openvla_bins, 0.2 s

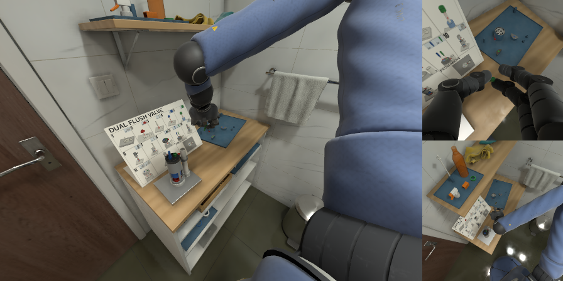R -25 -79 672, 3 24 97, 99 -12 0, 5, tips 0 -13 177, 15 20 178, -15 8 177. Base. Head -27 37. Camera 569, 0 -80 -60

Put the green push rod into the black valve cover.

108 141 107 122 144 129 0 128 128 128 128 128 128 128 128 128 128 128 128 128 128
